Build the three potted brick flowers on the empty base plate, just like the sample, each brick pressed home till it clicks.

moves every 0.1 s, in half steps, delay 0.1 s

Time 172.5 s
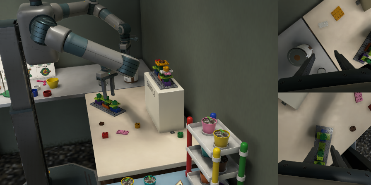C524 R447709689500600500428500431049e480632611 L472691774500600500477500403080e412592825

R536512361500510498500
R523514360500520498500
R515514359498532500500
R505516359498540500500
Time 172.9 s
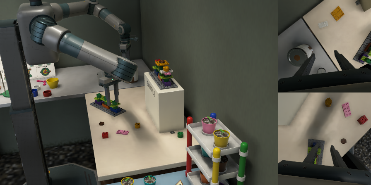C524 R454711668500600501425501434049e476628587 L472691774500600500477500403080e412592825

R497516360498546500500e434474362
R488516364500548500500
R480516367500548500500
R471518371500548500500
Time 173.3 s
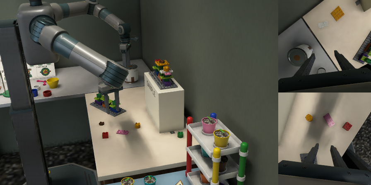C524 R454713646500600500412500453049e466625565 L472691774500600500477500403080e412592825

R463520373500548500500
R459526375500546500500
R459532386500542500500
R466536413498532500500
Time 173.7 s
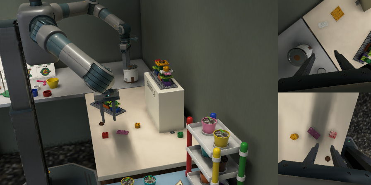C524 R449717626500600501403500477049e451621546 L472691774500600500477500403080e412592825

R477534443498524500500
R487524472
R494514489
hold
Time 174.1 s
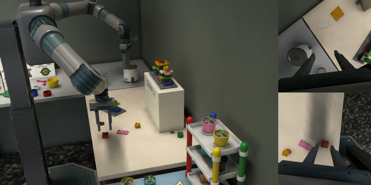C524 R445722614500600500400500492049e442618538 L472691774500600500477500403080e412592825

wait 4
R498498502
hold
hold
R498516502
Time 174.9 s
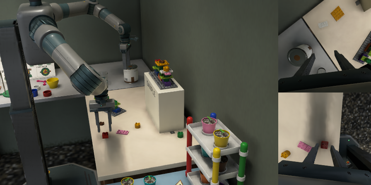C524 R445723614500600500400500493049e442619538 L472691774500600500477500403080e412592825

R498532502500498498500
R498546502
R498546502
R498534500
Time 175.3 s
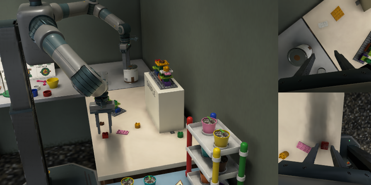C524 R445727614500600500400500492049e443621539 L472691774500600500477500403080e412592825

R496522501500500500491
hold
R498504500500498500460
R498500500500500500461
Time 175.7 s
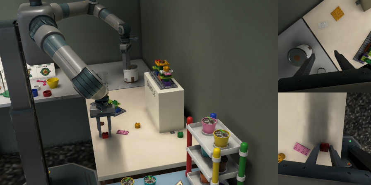C524 R445732614500600500400500492040e443623540 L472691774500600500477500403080e412592825

hold
hold
R498496500
R498484500
R498468502e508480497
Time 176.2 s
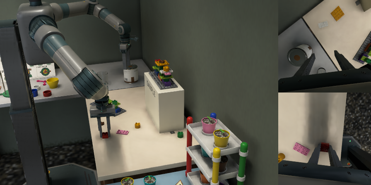C524 R445732614500600500400500492031e443623540 L472691774500600500477500403080e412592825

R501446516500496500500
R503430538500490500500
R507428572500482500500
R511434604500474500500
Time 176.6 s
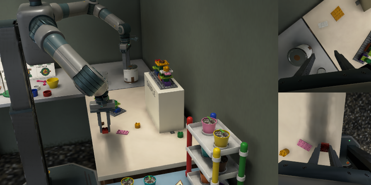C524 R445724617500600500401500490031e444621540 L472691774500600500477500403080e412592825

R515448627500468500500
R517456637500464500500
R517462641500460500500
R516464643500460500500e597524643
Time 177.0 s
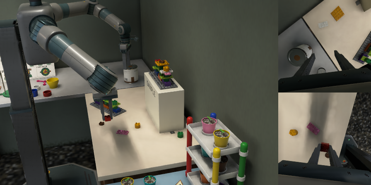C524 R448716636500600500404500473031e456625553 L473691774500600500477500403080e412592825

R516466643500458500500e592514648
R516468643500458500500e582508652
R516470643500460500500e572502652
R516472643502462500500
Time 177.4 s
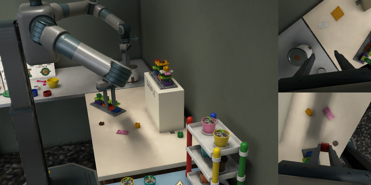C524 R451711659500600500412499452031e471628575 L472691774500600500477500403080e412592825

R517480639502464500500
R515488629502468498500
R510504600502474498500
R506514568502482498500
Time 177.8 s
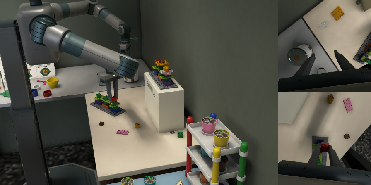C524 R454708680500600500423500436031e479629598 L472691774500600500477500403080e412592825

R502516534
hold
hold
R500500498500500500500
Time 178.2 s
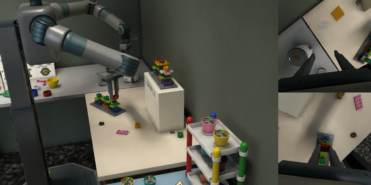C524 R454710687501600500427500432031e481630607 L472691774500600500477500403080e412592825

hold
hold
R498506500
R496514499
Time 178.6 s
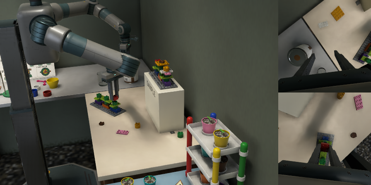C524 R454710687500600500427500432031e481630607 L472691774500600500477500403080e412592825

R496518499
R498514498
R498508498
hold
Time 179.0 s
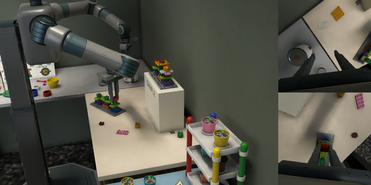C524 R454713687500600500427500432031e480631608 L472691774500600500477500403080e412592825

hold
R498500498
hold
R497502496
hold
R498506498
R498514498
R498522498
R498524498
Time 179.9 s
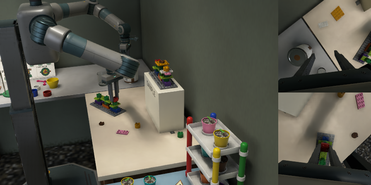C524 R454713687500600500427500431031e480632608 L472691774500600500477500403080e412592825

hold
R498516498
R498510498
R497508496
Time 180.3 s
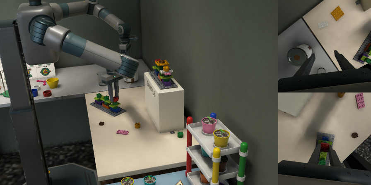C524 R454713687500600500427500431031e480632608 L472691774500600500477500403080e412592825

hold
R498508498500502500500
hold
hold
hold
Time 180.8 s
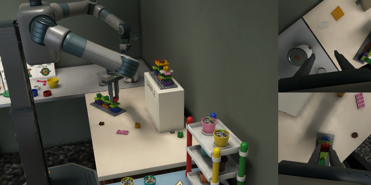C524 R454713687500600500427500432031e480632608 L472691774500600500477500403080e412592825

R498500498
R498492498
R498490498
hold
hold
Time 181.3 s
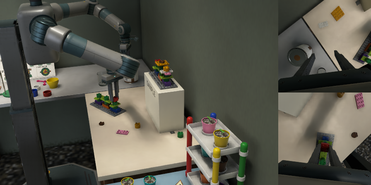C524 R454712687500600500427500432031e480632608 L473691774500600500477500403080e412592825

hold
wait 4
R499498496
hold
hold
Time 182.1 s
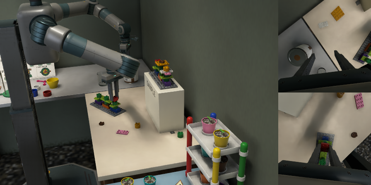C524 R454712687500600500427500432031e480631608 L472691774500600500477500403080e412592825

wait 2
R500500498
R500502498500498500500
R500506498
R498508498
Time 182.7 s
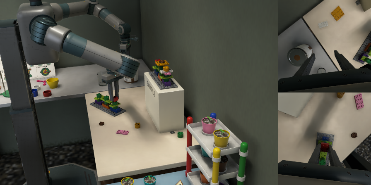C524 R454712687500600500427500432031e480631607 L472691774500600500477500403080e412592825

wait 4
R498502498
R497502496
hold
R498506498
R498514498500500500500
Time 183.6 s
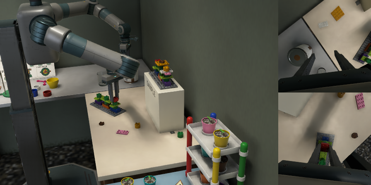C524 R454713687500600500427500431031e480632607 L472691774500600500477500403080e412592825

R498522498
R498524498
hold
R498516498
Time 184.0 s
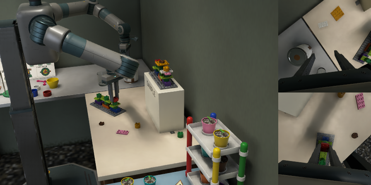C524 R454713687500600500427500431031e480632607 L472691774500600500477500403080e412592825

R498510498
R498508498
hold
hold
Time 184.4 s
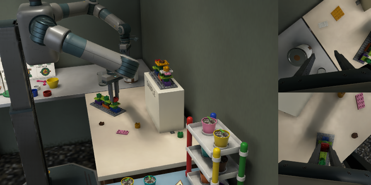C524 R454713687500600500427500431031e480632607 L472691774500600500477500403080e412592825

R498500498
R498492498
R498490498
hold
hold
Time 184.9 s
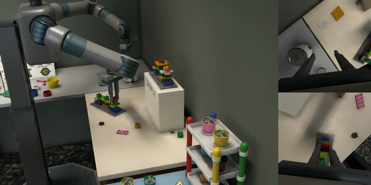C524 R454713687500600500427500431031e480632607 L472691774500600500477500403080e412592825

hold
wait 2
R500500498
R500502498
R498504498
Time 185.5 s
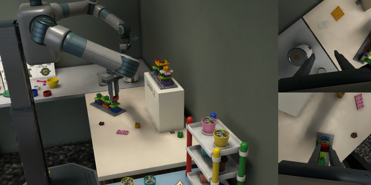C524 R454712687500600500427500431031e480631607 L472691774500600500477500403080e412592825

R498506498
R498506498
hold
hold
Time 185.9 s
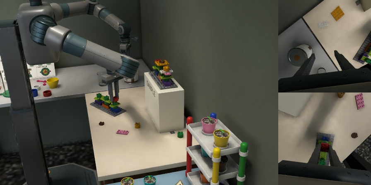C524 R454713687500600500427500431031e480632607 L472691774500600500477500403080e412592825

R498500498
hold
R497502496
hold
R498506498
R498514498
R498522498
R498524498
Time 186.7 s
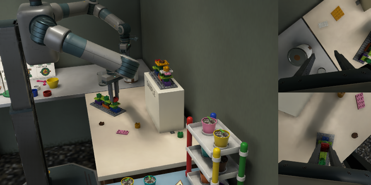C524 R454713687500600500427500431031e480632607 L472691774500600500477500403080e412592825

hold
R498516498
R498510498
R498508498
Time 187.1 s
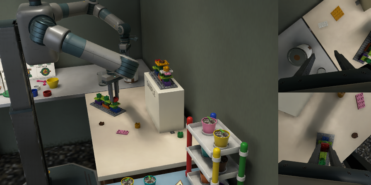C524 R454713687500600500427500431031e480632607 L472691774500600500477500403080e412592825

hold
hold
R498500498
R498492498
R498490498
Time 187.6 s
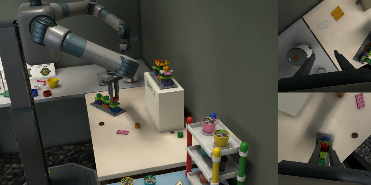C524 R454713687500600500427500431031e480632607 L472691774500600500477500403080e412592825

hold
hold
hold
hold
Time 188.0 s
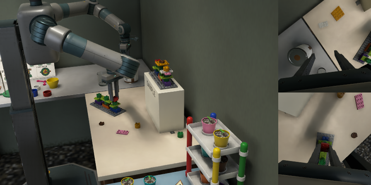C524 R454712687500600500427500431031e480632607 L472691774500600500477500403080e412592825

hold
R500500498
hold
R498504498
R498506498
R498506498
hold
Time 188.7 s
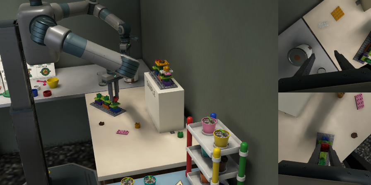C524 R454713687500600500427500431031e480632607 L472691774500600500477500403080e412592825

R498502498
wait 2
R499500496
R499502496
R500504498
R500512498
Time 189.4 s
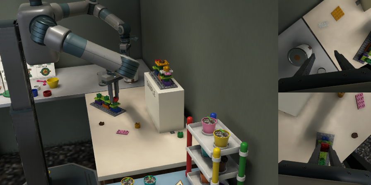C524 R454713687500600500427500431031e480632607 L472691774500600500477500403080e412592825

R500520498
R500520498
hold
R500508498
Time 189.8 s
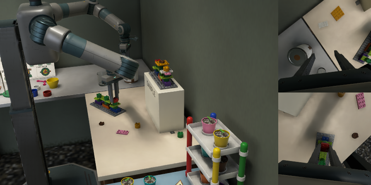C524 R454714687500600500427500431031e479633607 L472691774500600500477500403080e412592825

R500500498
hold
hold
hold
hold
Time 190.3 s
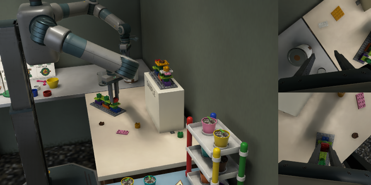C524 R454714687500600500427500431031e479633607 L472691774500600500477500403080e412592825

R500498498500500500517
hold
R498496498
R498492498e504490501
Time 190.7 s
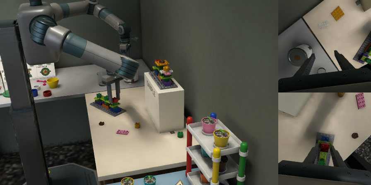C524 R454714687500600500427500431048e479633607 L472691774500600500477500403080e412592825

R498482498e506486501
R499472496e510478498
R510460486
R523454471500496500500
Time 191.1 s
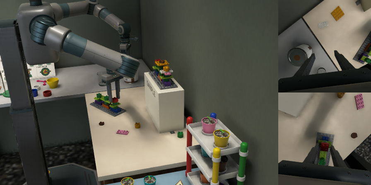C524 R454712686500600500427500431048e480631607 L472691774500600500477500403080e412592825

R547464445500490500500
R565482419500482500500
R575502397500478500500
R574514383500474500500
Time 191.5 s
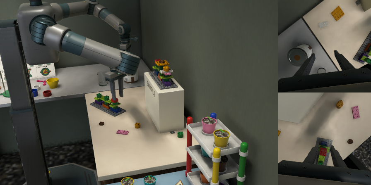C524 R462707678500600500431500427048e481625599 L472691774500600500477500403080e412592825

R562520373500472500500
R549524367500470500500
R530526362500470500500
R513528361500468498500
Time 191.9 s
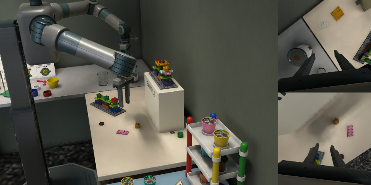C524 R472710659500600500443500418048e477619580 L472691774500600500477500403080e412592825

R497530360500470498500
R485532360500470498500e433474390
R474538369500472500500e433476400
R470542379500476500500
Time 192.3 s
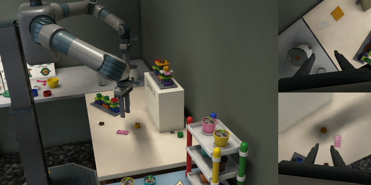C524 R472715637500600500458500409048e467615561 L472691774500600500477500403080e412592825

R473544409500482500500
R481540440500486500500
R489528472
R494514489
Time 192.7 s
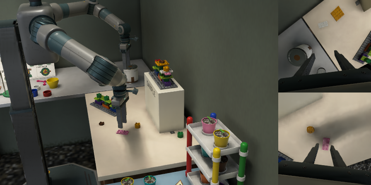C524 R468722623500600501467501405048e458613549 L472691774500600500477500403080e412592825

hold
hold
hold
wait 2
R498498502
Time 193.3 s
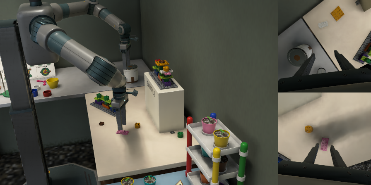C524 R468723622500600500468500405048e457614549 L472691774500600500477500403080e412592825

hold
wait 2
R498516500
R498532500
R498546500
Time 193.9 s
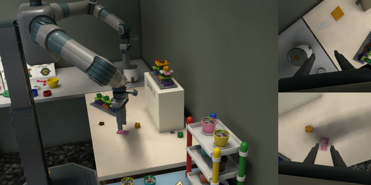C524 R468723622500600500468500405048e457614549 L472691774500600500477500403080e412592825

R498546502
R498536500
R498524500500498500492
hold
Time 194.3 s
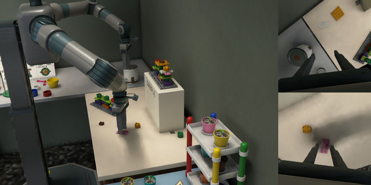C524 R468731623500600500468500405048e458618551 L473691774500600500477500403080e412592825

R498504500500498500461
hold
hold
hold
R498496500
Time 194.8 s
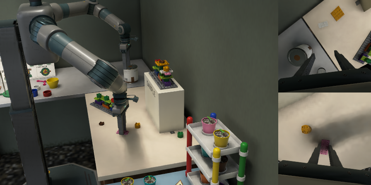C524 R468732623500600500469500405031e458619551 L472691774500600500477500403080e412592825

R498484500
R496468503
R488446510500502498500
R474432523500504500500
R449434546500510500500
